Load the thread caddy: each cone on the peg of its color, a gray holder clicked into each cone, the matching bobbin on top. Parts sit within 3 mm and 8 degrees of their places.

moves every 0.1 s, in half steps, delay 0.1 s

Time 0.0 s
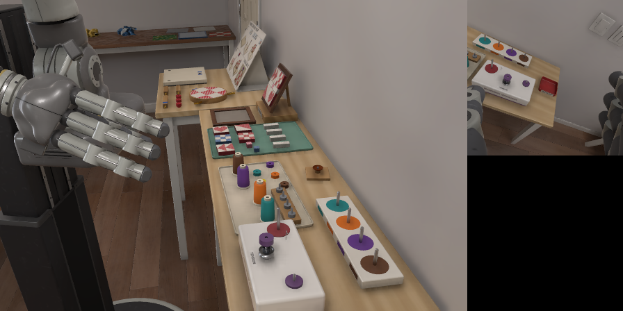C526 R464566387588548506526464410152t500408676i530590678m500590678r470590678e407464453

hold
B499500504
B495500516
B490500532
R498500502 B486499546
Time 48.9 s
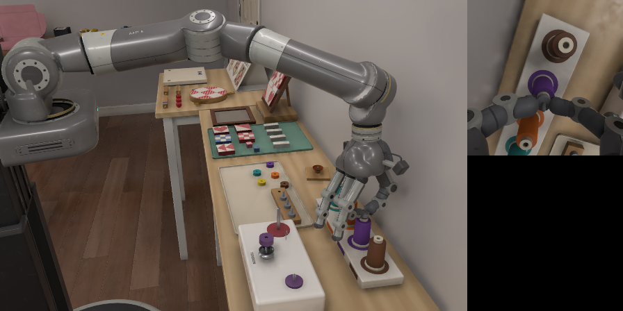C526 R567635433504599486409498458011t500480657i530594676m500514660r470595676e483548495

R501526498
hold
R499512498
R498500499
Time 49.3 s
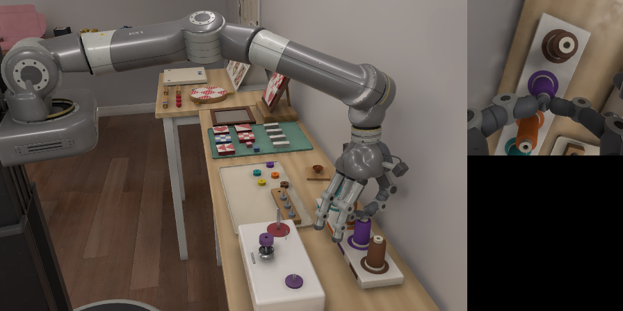C526 R567636433504599486409498458011t500480657i530594676m500515660r470595676e483549495

R500494500
R500490500
hold
R500496500
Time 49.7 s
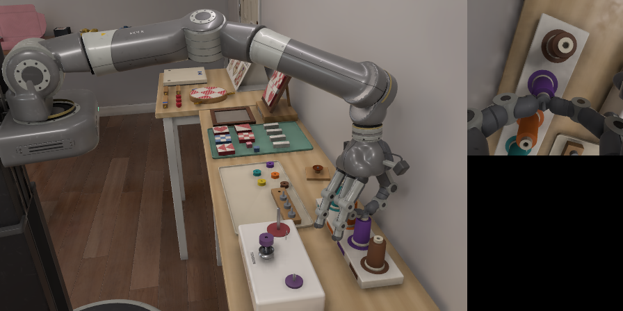C526 R567634433503599486409497458011t500480658i530594676m500514660r470595676e483548495

hold
hold
R499502498t500516491m500475484
R499504498t500506497m500490495
R500504500t500499500m500501500
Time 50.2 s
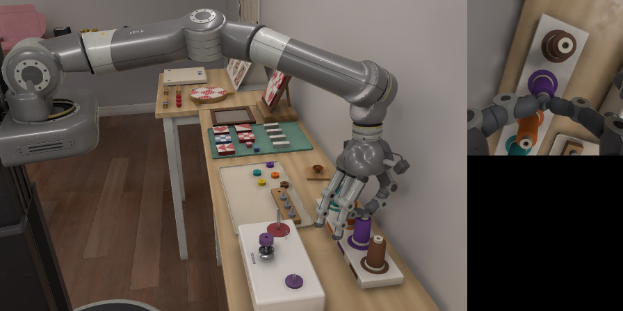C526 R567634433503599486409497458011t500480658i530594676m500514660r470595676e483548495

Rt500498500m500502500
Rt500496500m500504500
R500496500t500495500m500505500
R500480500t500489500i500513493m500513500r500514492
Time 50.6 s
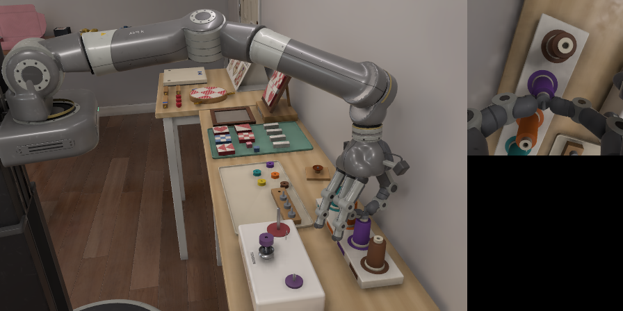C526 R567635433503599486409497458014t500478658i530594676m500516660r470595676e483548495

R497460503t500493500i500517491m500511500r500518489
R481442515500504500500i500522488m500507500r500519488e489470532
R462434533500508500500i500515491r500517488
R441448552500512500500i500512491r500513491
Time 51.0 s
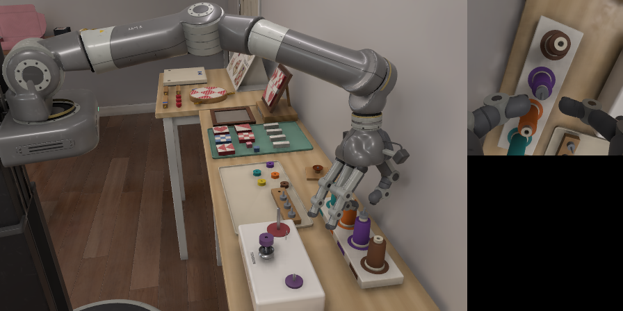C526 R565627434503599486409497459033t500470658i530611667m500527661r470611667e482543498

R426464564499516502500
R418478570499518502500r500504497
R417486572499518502500i500505496
R418502570499518502500i500505496
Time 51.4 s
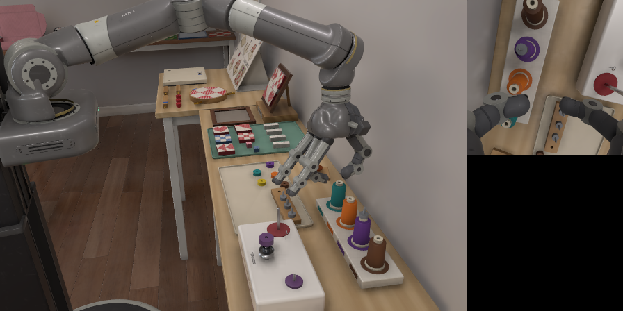C526 R550618447503599486405498470034t500470658i530619662m500527661r470624658e473533518

R421522567499516502500i500505496e448502581
R438554551501514504500e466530561
R459582534501510504500e485546539
R481600515
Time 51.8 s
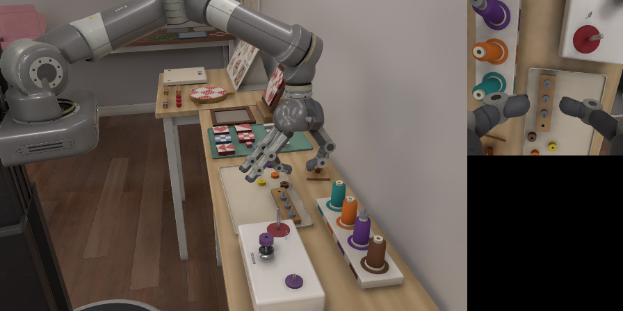C526 R534623461501599486402498481034t500470658i530624658m500527661r470625657e462533536

R495600505
R498582499500500500500
R500556500
R500526500
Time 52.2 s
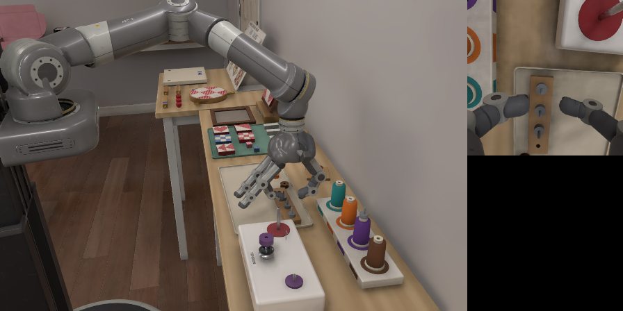C526 R531643463499599486401497484034t500470658i530625657m500527661r470625657e463545537

hold
R500500500
hold
R500504500t500504500m500495499
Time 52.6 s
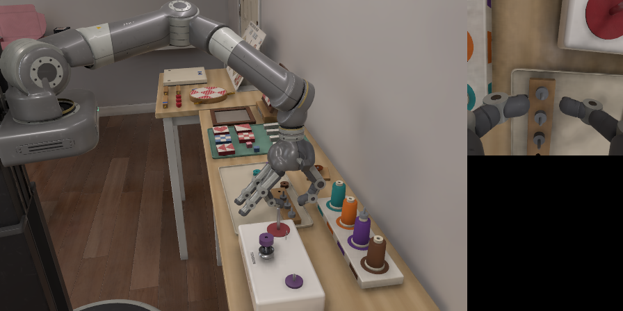C526 R531647463500599486401497483034t500470658i530625657m500527661r470624657e464547537

R500518500t500505500
R502532501t500505500m500495500
R502534501t500504500m500495500
R500528500t500503500m500495500
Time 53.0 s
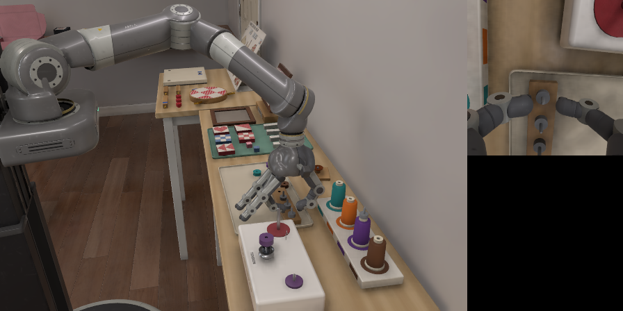C526 R531652463499599486401497483025t500474658i530625657m500522660r470624657e464549537

R498516499t500503500m500495500
Rt500503500m500495500
Rt500503500m500495500
Rt500504500m500495500
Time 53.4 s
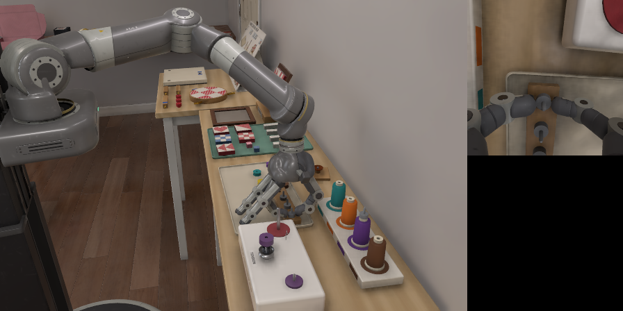C526 R531654463500599486401497483016t500477658i530625657m500517660r470624657e465551537

Rt500501499i500499500m500497498
Rt500505497i500496504m500490494r500497503
R500496500t500509495i500493506m500484490r500493506
R500486500t500511494i500492506m500483490r500491508
R500468500t500512494i500492506m500482490r500492506e495486505
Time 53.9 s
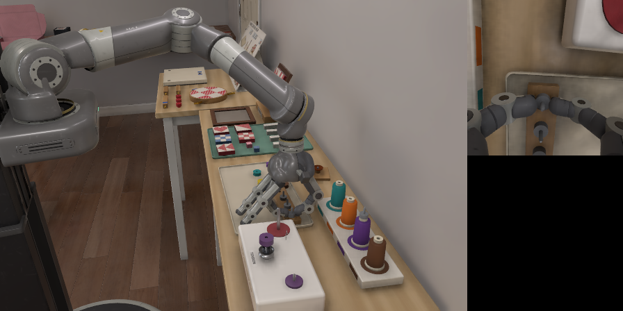C526 R531654463500599486401497483012t500478657i530621660m500514659r470622660e465551537

R501452498i500492506r500492506e492478506
R500428500i500492505r500493505
R501408498i500492505
R506402493500498500500i500492505
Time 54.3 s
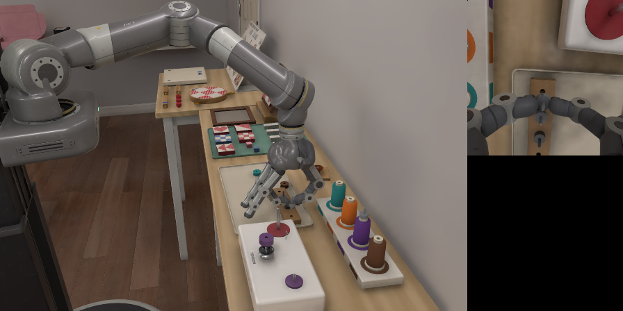C526 R531644463500599486401498483011t500479657i530611667m500514660r470608670e463545538

R513406483500496500500i500492505r500501499
R529420463499492502500i500492505
R544436442499488502500i500493504
R556456429500484500500
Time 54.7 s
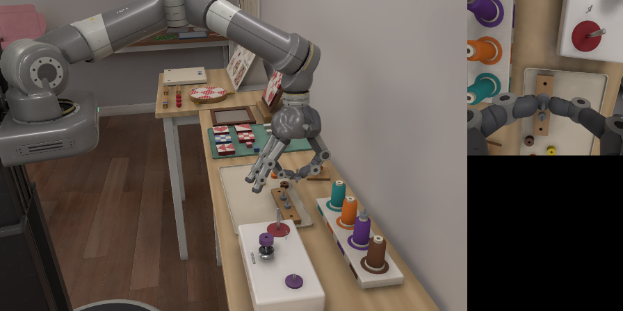C526 R535623459501599486402498480011t500479657i530602673m500514660r470604673e463533534

R559472423502482501500e545498421
R562484420500482500500
R562492420501482498500
R562498420501480498500
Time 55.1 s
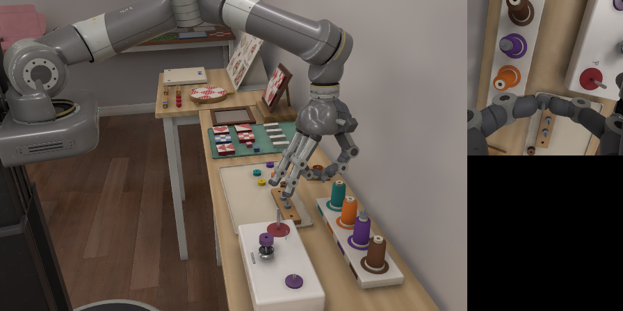C526 R547616442501599486406496467011t500479657i530598676m500514660r470603673e473531516

R560502420501480498500
R562508420501482498500
R561516424499482498500
R546540440499486496500
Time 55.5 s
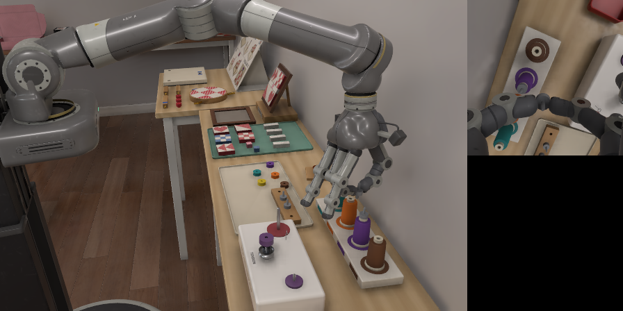C526 R561616425503599487411496454011t500479657i530597676m500514660r470603674e481536493

R532560461501490496500
R518560482
R507548496
R501526504
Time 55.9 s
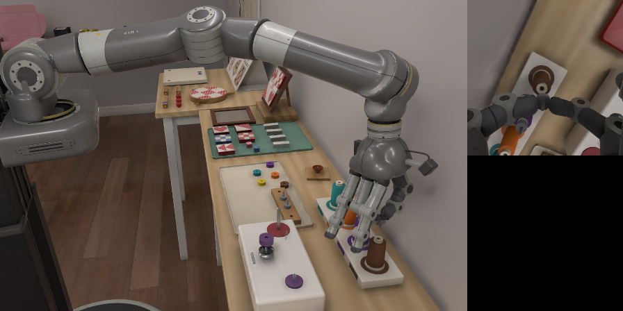C526 R569626415504599487415497447011t500479657i530597676m500514660r470603674e484545478

R499510504
hold
hold
R500502500t500514492m500479487
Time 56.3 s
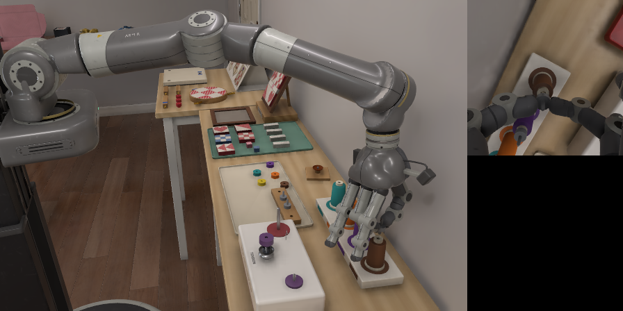C526 R569630415505599487415497447011t500479657i530597676m500514660r470603674e484546479

R500506500t500519489m500471480r500506496
R500512500t500520488m500470479
R500516500t500521488m500469478r500505497
R500518500i500499500
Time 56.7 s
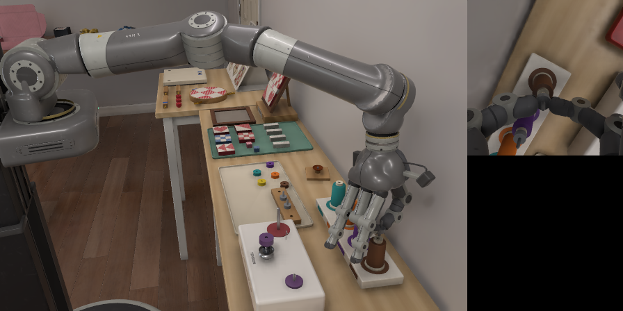C526 R569631415505599487415497447011t500480658i530597676m500514660r470604673e485547479

R500520500m500468477
R500520500e501518502
R500524500i500498500
R500526500
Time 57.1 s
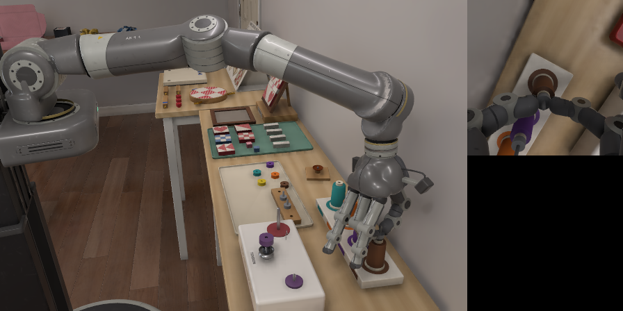C526 R569634415506599487415498447011t500480658i530596676m500515660r470607671e485549479

R501526498
R498524499
hold
R500512500
